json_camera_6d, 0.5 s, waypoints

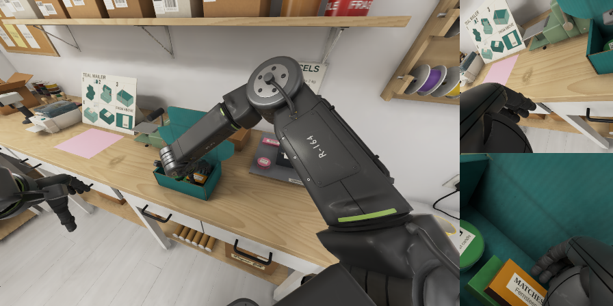R -124 91 592, 0 76 65, 35 -61 72, 47, tips 12 9 105, 18 69 106, 3 69 106, -11 69 102, -23 71 92. L -337 117 340, 0 76 64, 41 59 -70, 81, tips 13 10 103, 18 -89 104, 3 -90 105, -11 -90 102, -24 -88 86. Base. Head -24 40. Camera 1346, 0 -76 -65
{"right": {"position": [-0.124, 0.091, 0.592], "rotation": [-0.939, -0.227, 0.260, 0.345, -0.607, 0.716], "gripper": 0.047, "thumb": [0.012, 0.009, 0.105], "index": [0.018, 0.069, 0.106], "middle": [0.003, 0.069, 0.106], "ring": [-0.011, 0.069, 0.102], "little": [-0.023, 0.071, 0.092]}, "left": {"position": [-0.337, 0.117, 0.340], "rotation": [0.913, -0.263, 0.312, 0.408, 0.589, -0.698], "gripper": 0.081, "thumb": [0.013, 0.010, 0.103], "index": [0.018, -0.089, 0.104], "middle": [0.003, -0.090, 0.105], "ring": [-0.011, -0.090, 0.102], "little": [-0.024, -0.088, 0.086]}, "base": [0.000, 0.000, 0.000], "head": [-0.420, 0.700]}

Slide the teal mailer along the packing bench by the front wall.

{"right": {"position": [-0.135, 0.025, 0.496], "rotation": [-0.939, -0.227, 0.260, 0.345, -0.607, 0.716], "gripper": 0.048, "thumb": [0.012, 0.009, 0.105], "index": [0.018, 0.069, 0.106], "middle": [0.003, 0.069, 0.106], "ring": [-0.011, 0.069, 0.102], "little": [-0.024, 0.071, 0.091]}, "left": {"position": [-0.337, 0.111, 0.334], "rotation": [0.913, -0.263, 0.313, 0.408, 0.590, -0.697], "gripper": 0.081, "thumb": [0.013, 0.010, 0.103], "index": [0.018, -0.089, 0.104], "middle": [0.003, -0.090, 0.105], "ring": [-0.011, -0.090, 0.102], "little": [-0.024, -0.088, 0.086]}, "base": [0.000, 0.000, 0.000], "head": [-0.418, 0.700]}
